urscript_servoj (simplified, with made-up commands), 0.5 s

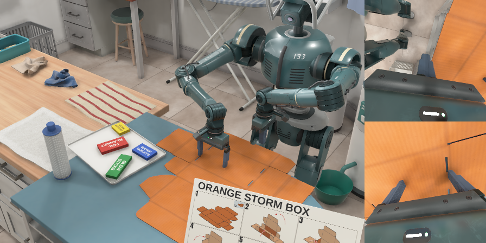R joints 75 23 -83 88 -107 90 -116, 496 -77 17, 7 -2 -100, 0 -100 2, 109. L joints 102 14 -114 124 -92 66 19, 283 18 19, 1 0 -100, 100 0 1, 0. Torso joints 476. Base. Camera 1574 721 1086, -63 -55 -55, -64 77 -4
right: servoj([1.3170, 0.4097, -1.4461, 1.5419, -1.8758, 1.5684, -2.0303])
right: rq_move(2)
left: servoj([1.7785, 0.2379, -1.9914, 2.1657, -1.6118, 1.1560, 0.3238])
left: rq_move(255)
set_torso([0.476])
set_base([0.000, 0.000, 0.0000])

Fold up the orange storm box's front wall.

right: servoj([1.2955, 0.3945, -1.4679, 1.5107, -1.8951, 1.5486, -2.0397])
right: rq_move(0)
left: servoj([1.7573, 0.2162, -2.0290, 2.1527, -1.6474, 1.1223, 0.3410])
set_torso([0.475])
set_base([0.000, 0.000, 0.0005])
